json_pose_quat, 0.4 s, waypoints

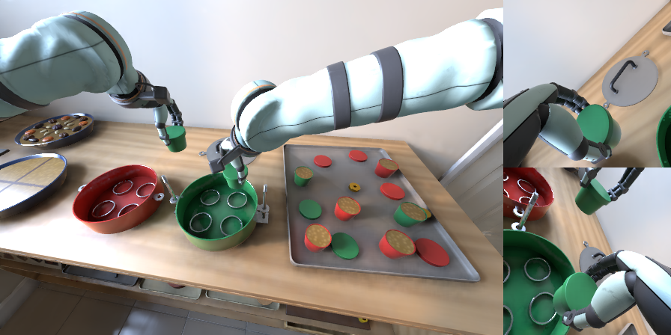R 504 71 130, 0 0 -100, 83 56 0, 52, tips 13 7 104, 17 72 105, 4 73 105. L 559 220 197, 0 0 -100, -100 -1 0, 53, tips 12 -7 105, 18 -72 105, 4 -73 105. Base. Head 4 29. Camera 217 7 416, 72 6 -69, 7 -100 -2
{"right": {"position": [0.504, 0.071, 0.130], "rotation": [0.001, 0.468, 0.884, -0.001], "gripper": 0.052, "thumb": [0.013, 0.007, 0.104], "index": [0.017, 0.072, 0.105], "middle": [0.004, 0.073, 0.105]}, "left": {"position": [0.559, 0.220, 0.197], "rotation": [0.001, 0.712, -0.702, -0.001], "gripper": 0.053, "thumb": [0.012, -0.007, 0.105], "index": [0.018, -0.072, 0.105], "middle": [0.004, -0.073, 0.105]}, "base": [0.000, 0.000, 0.000], "head": [0.068, 0.504]}

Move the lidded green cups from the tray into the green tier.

{"right": {"position": [0.502, 0.071, 0.074], "rotation": [-0.001, 0.412, 0.911, 0.002], "gripper": 0.039, "thumb": [0.014, 0.024, 0.103], "index": [0.017, 0.061, 0.104], "middle": [0.003, 0.066, 0.104]}, "left": {"rotation": [0.004, 0.712, -0.702, 0.001], "gripper": 0.038, "thumb": [0.013, -0.024, 0.103], "index": [0.017, -0.062, 0.104], "middle": [0.003, -0.065, 0.104]}, "head": [0.068, 0.506]}
